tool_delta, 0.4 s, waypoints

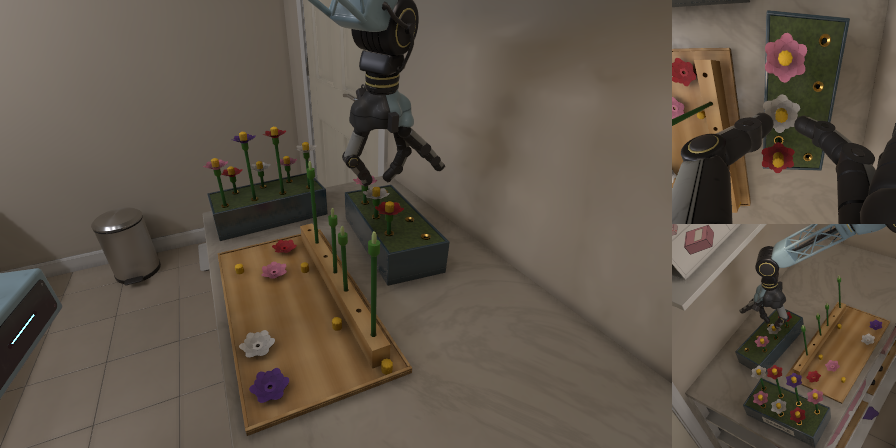R 73 299 700, -2 99 14, 96 -3 29, 24, tips 0 -25 176, 30 124 158, 0 23 178, -30 124 157. Camera 479, -3 51 86, 100 5 0

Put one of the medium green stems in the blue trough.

R494490480501499497505t500498500i500501500m500502500r500500500
